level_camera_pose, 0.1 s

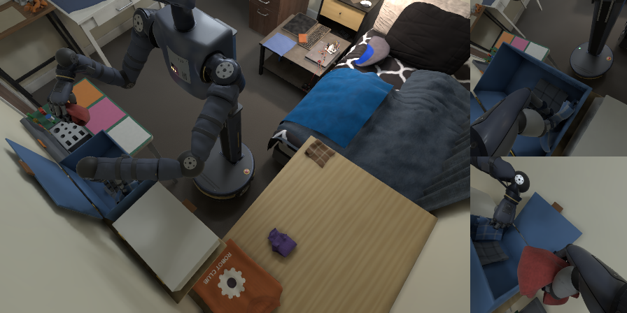R -675 806 579, -8 93 -37, -17 -38 -91, 18, tips 14 32 125, 21 65 125, 4 64 125, -13 59 122, -28 61 110. L -465 924 319, 20 89 -41, 39 -45 -80, 0, tips 14 -38 125, 23 -51 126, 5 -52 127, -12 -44 120, -27 -49 109. Base. Camera 1310, -3 90 44, 100 3 0
R331702395492593463483462409018t500500500i500500500m500500500r500500500l500500500 L384731330520589459539455420000t500500500i500500500m500500500r500500500l500500500 B500500500

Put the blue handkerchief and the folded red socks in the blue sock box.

R331702395492593463483462409015t500501500i500499500m500499499 L383733330521589459540454421000t506462480i496520490m500512494r500501499l499499500
